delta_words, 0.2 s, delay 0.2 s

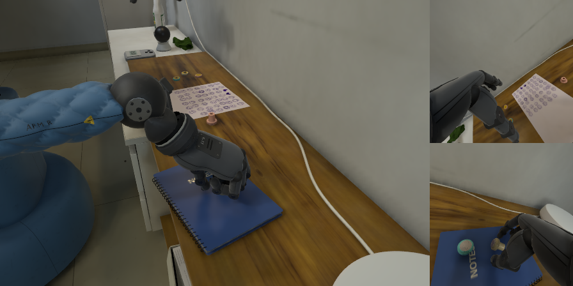R 5 349 395, 1 97 23, 99 3 -15, 24, tips 17 18 123, 26 74 125, 6 44 75, -13 40 67. L -156 102 864, 0 100 0, -95 0 -32, 96, tips 17 13 122, 29 -106 123, 6 -107 125, -18 -107 121. Camera 380, -1 55 84, 100 2 0

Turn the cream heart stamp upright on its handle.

R up 1 away 5 tipnear 17 ccw 1 tipright 1 open 1t500499501i500501500m500501500r500500499 L right 0
